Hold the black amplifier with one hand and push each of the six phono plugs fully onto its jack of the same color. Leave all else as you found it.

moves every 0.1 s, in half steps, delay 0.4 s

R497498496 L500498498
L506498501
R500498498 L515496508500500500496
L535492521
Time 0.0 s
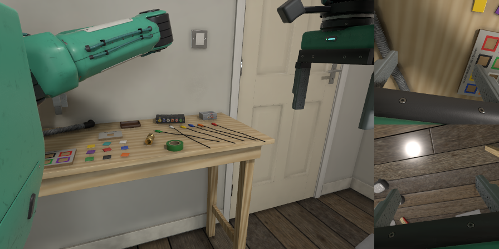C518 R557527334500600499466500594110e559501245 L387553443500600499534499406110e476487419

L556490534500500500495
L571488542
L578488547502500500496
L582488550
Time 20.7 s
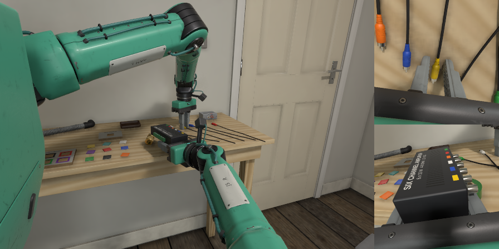C518 R484572418443506582582501557060e525568279 L497584484500600501433501426020e497488399

hold
L501490494500496500500
L502474486498490500500
L506446471498484500500
L507428452498476500500
L512436429496460501500
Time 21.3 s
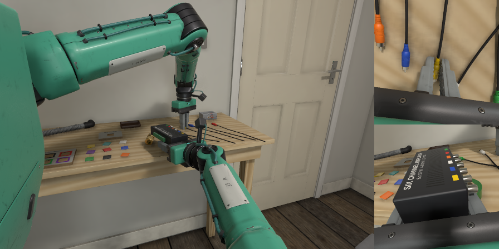C518 R484572418443506582582501557060e524568280 L497584484500600500433500426009e497488399

L516458415492446501500e527474437
L520474404490440503500e528480431
L521480398490438501500
L520482394490438501500
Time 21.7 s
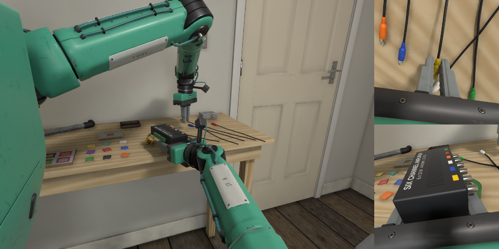C518 R484572418443506582582501557060e525568279 L499573477500600499446499416009e500482393

L520480394490438501500
L522482393490438501500
L522482393490438501500e516490417
L521484396490440501500e510488418
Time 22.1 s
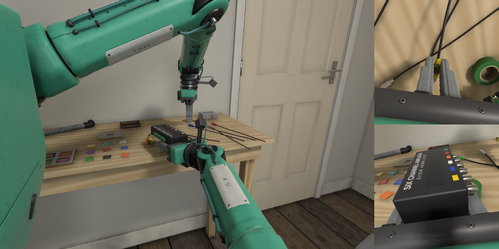C518 R484572418443506582582501557060e525569280 L503568456501600493487493401009e506476376

L519486400490442501500e508492420
L507500422494458501500
L494514446496478501500
L490518471
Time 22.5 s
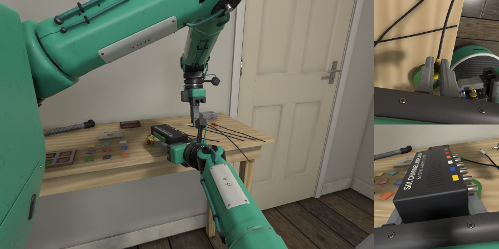C518 R484572418443506582582501557060e525568280 L508565434505599488533487407009e510473357

L492512485
L493504493500500500500
hold
hold
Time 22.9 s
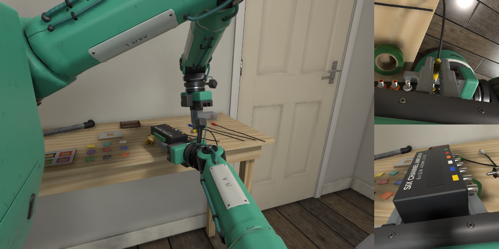C518 R484572418443506582582501557060e524568280 L509566419507599486556484419009e512472343

L500498498
hold
hold
hold
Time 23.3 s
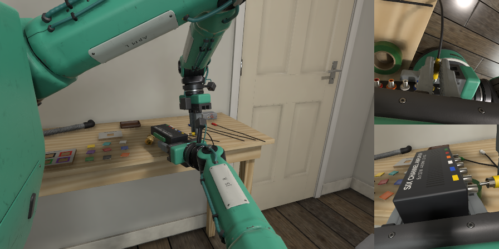C518 R484572418443506582582501557060e524568280 L508567418507599485556484419009e512472342

hold
L500502500
L502506502502500498500
L498504500
L493500495
L489496492
R500496498 L486496488
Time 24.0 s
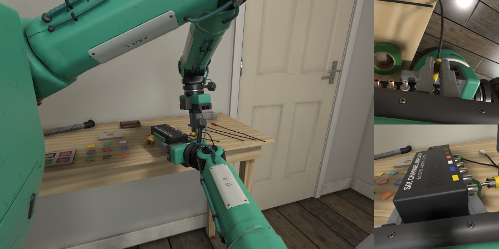C518 R484572418443506582582501557060e524568280 L509567419507599485556484419009e512473342

R504496501 L484496488500502500500
R507496503500502500500 L484498486
R509498503500502500500 L486498488
R510496502 L488498488
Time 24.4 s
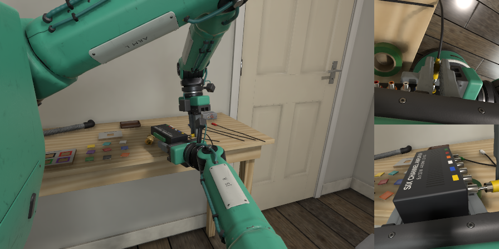C518 R484572418443506582582501557060e524568280 L508568418508599486556484419009e512473342

L488500488498498502500
L488500490498496502500
hold
L491500491496500503500
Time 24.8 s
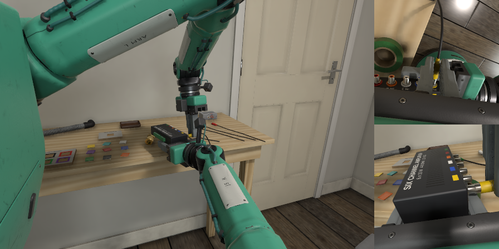C518 R484572418444506582583500556060e524568280 L506568417509599487555484418009e512472341

R504496499 L493500491
R499498496 L495500493
R499496494 L499500496
R499496496500498500500 L502498500
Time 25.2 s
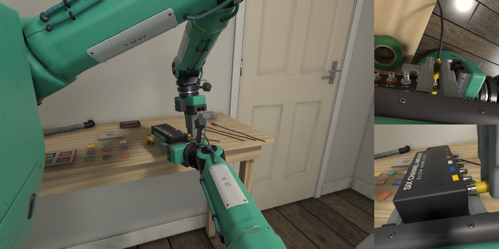C518 R485572418444506582583500556060e524568280 L505568417510599487556484419009e512472341

hold
hold
L500498498
hold
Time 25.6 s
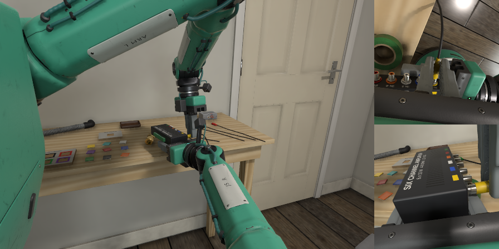C518 R484572418444507582583501556060e525568279 L505568416509599486556483419009e512472341

L502498498502502500510
L502498498502502500505
L500496498
L498488500
L496476503e493486505
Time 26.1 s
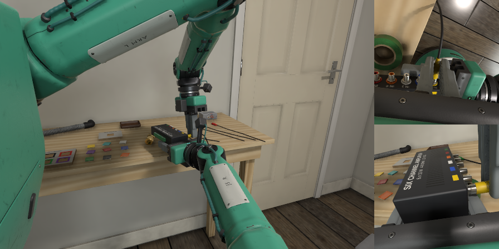C518 R485572418443507582582501557060e524568280 L505568417508599485556483419009e512472341

L496458513500506500500
L497448531502516500503
L497468563506532499500
L498492591508550499505
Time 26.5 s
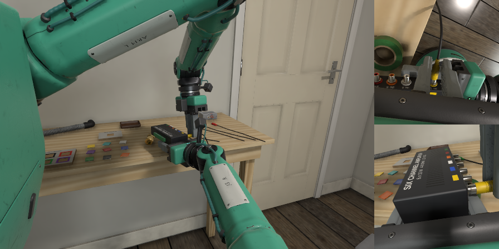C518 R484572418443507582582501557060e525568280 L505567417508599486556484419014e512472341

L498508606508558499500e492512598
L498508606508558499500e488514597
L498506606510560499500e484518595
L500506605510560499504
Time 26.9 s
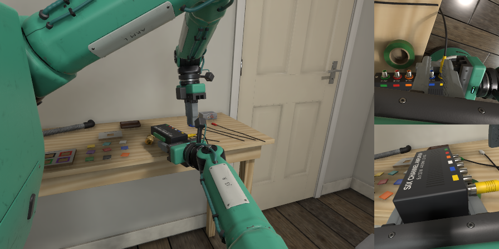C518 R484571418443507582582501557060e525568280 L505559425507599487545485412017e510468346

L500508605510560499500
L500512605510560497500
L499520603508554497500
L501528601508548499500
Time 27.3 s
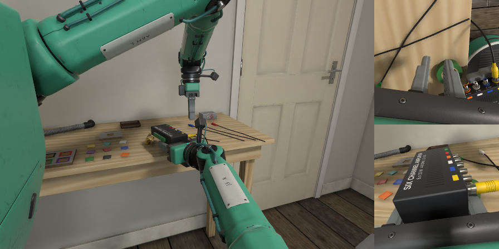C518 R484572418443507582582501557060e525568280 L505562448502599490502490401019e507471367

L502536593508542499500e468552586
L502540583508536497500
L499532561506524497500
L499522535504516499500
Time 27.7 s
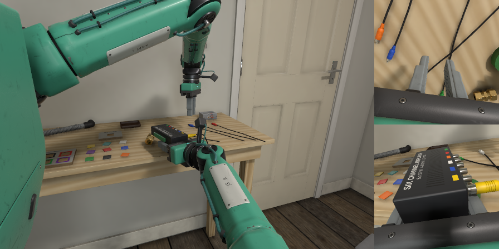C518 R484572418443507582582501557060e525568280 L505565472500600495460495409023e502477386

L502508514
hold
hold
hold
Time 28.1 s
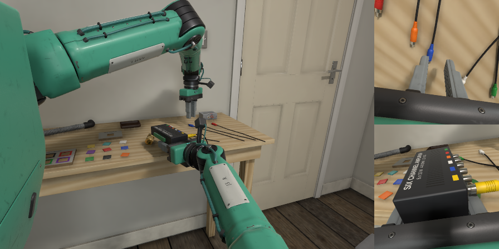C518 R484572418443507582582501557060e525568279 L505573490500600499437499422023e495487402

L501504496
L503512491500502500497
L506524489
L508532487
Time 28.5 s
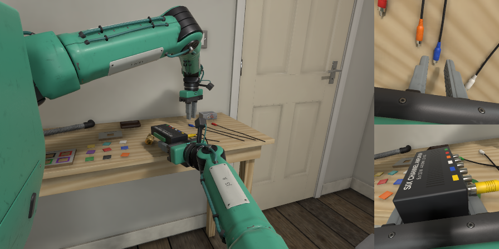C518 R484572418443507582582501557060e525568279 L505574492500600500435500424023e494489403

L504536489
L501530494
L497518496
hold
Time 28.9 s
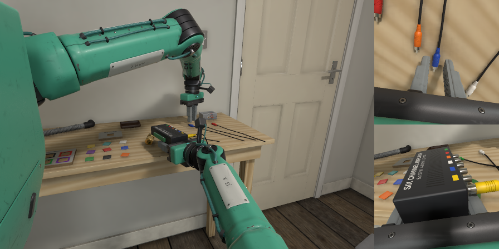C518 R484572418443507582582501557060e525568279 L506579491500600500434500425020e495491403

hold
L498500498500502500479
hold
L497500496500500500500
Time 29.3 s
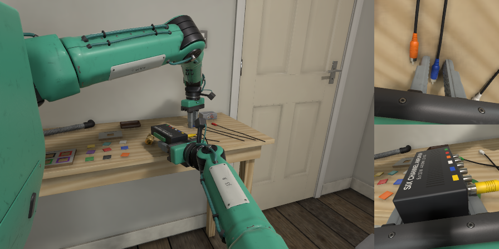C518 R484572418443507582582501557060e525568279 L507584490500600500434500425020e496494403

hold
hold
hold
L499486490498496500500
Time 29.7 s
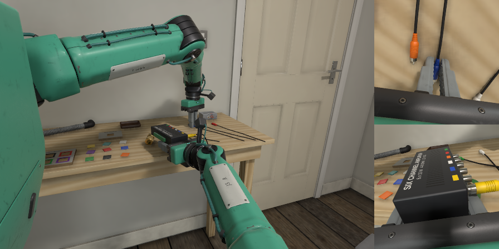C518 R485572418443507582582501557060e525568279 L507584490500600500433500425009e496494403

L497470482494490501500
L499446466490482501500
L498434446486472500500
L499442425478460501500
L497462413470448502500e503472481
L498476405466442503500e503474481
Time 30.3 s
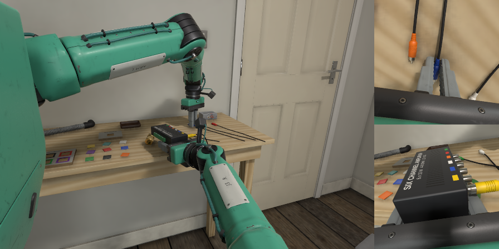C518 R484572418443507582582501557060e525568279 L507582489500600498436499423009e497493402

L499480399466442503500e505474477
R497496496 L500480395466442503500e506472473
L500480395466442503500
L501478397466442503500
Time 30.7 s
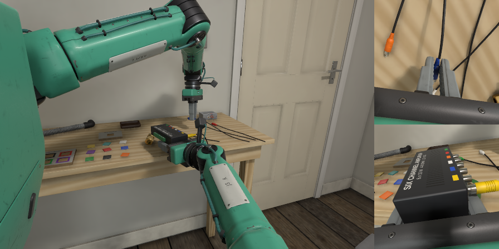C518 R485572418443507582582501557060e525568279 L507571474502599483461485409009e498483396

L503480396464442503500
L503480398464442501500
L502482405468446501500e496466472
L496494422478462501500e498476476
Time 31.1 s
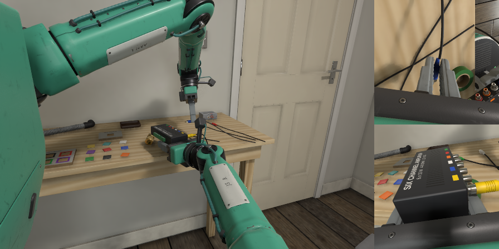C518 R484572418443507582582501557060e525568279 L507567453512592463502462407009e500476388

L492506445488482502500e504492483
L493512465e505502491
L495510481
L497504490
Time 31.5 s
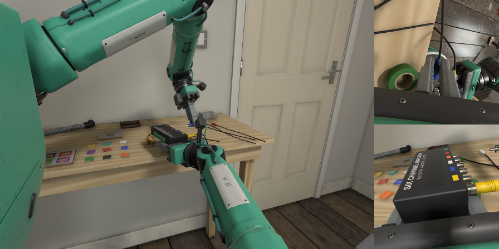C518 R484572418443507582582501557060e525568279 L508564431530581450539441429009e500468381

hold
hold
hold
hold
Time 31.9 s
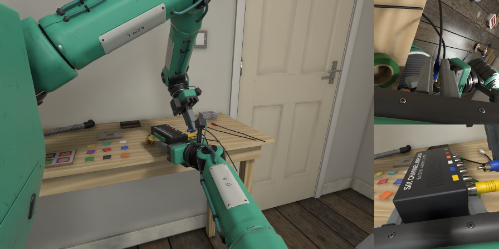C518 R484572418443507582582501557060e525568279 L507566423534579448545438435009e500466378

hold
L499504496500498500500
L499510496
L495508495
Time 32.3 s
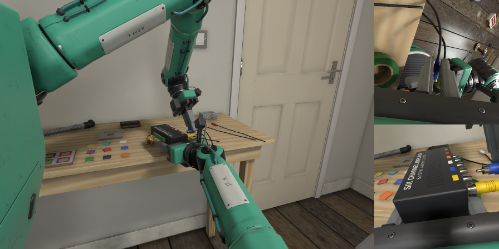C518 R484572418443507582582501557060e525568279 L507566423534579448544438435009e501467377

L491502493
R500496498 L488498490
L486496488
R504496501 L484496488500502500500
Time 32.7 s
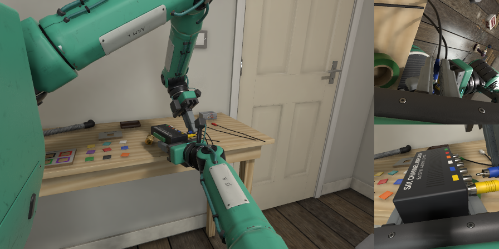C518 R484572418443507582582501557060e525568279 L507568423534579448545438436009e501467378

R509496503500502500500 L484498486
R511496504500504502500 L486498488
R513496504500504502500 L486498488
L486500488498500502500
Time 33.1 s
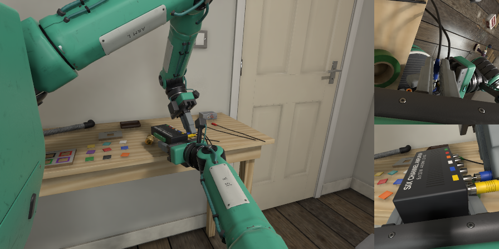C518 R484572418443507582582501557060e525568280 L505568421534579448545438436009e501467377

L489500492498498502500
hold
L490498489498502502500
R506496499 L493498491
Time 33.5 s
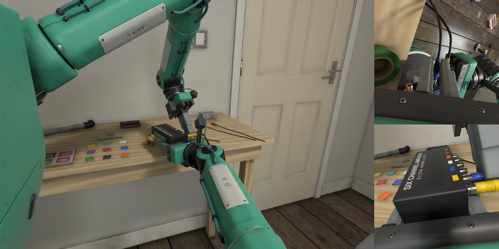C518 R485572418444506583583500556060e524568280 L503568420535579449544438435009e501466377

R501496496498500502500 L495500493
R501496496 L499500496
R499496496500498500500 L502498500
hold
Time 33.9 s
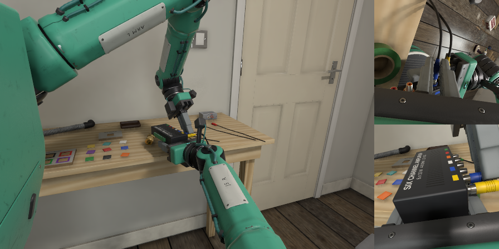C518 R485572418444506582583500556060e524569280 L503568420535579449545438435009e500466377

hold
hold
L500498498500500500510
L500498500500500500505
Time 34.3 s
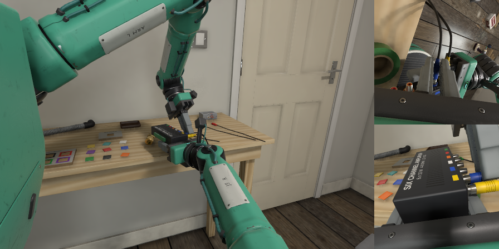C518 R485572418443507582582501557060e525568280 L503568420534578448545438436009e501466377

hold
hold
L496494499
L494486503
L490472514502504500500
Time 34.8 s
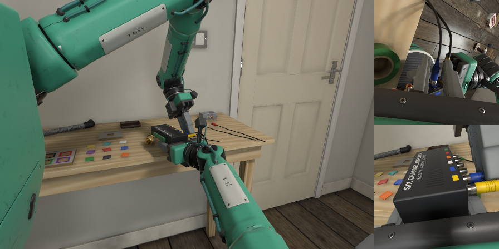C518 R484572418443507582582501557060e525568280 L503568420534578448545438436014e501467377

L483456525504508499500
L478462544512524496503
L475484564523548494500e489508532
L473504577529562494500e493518535
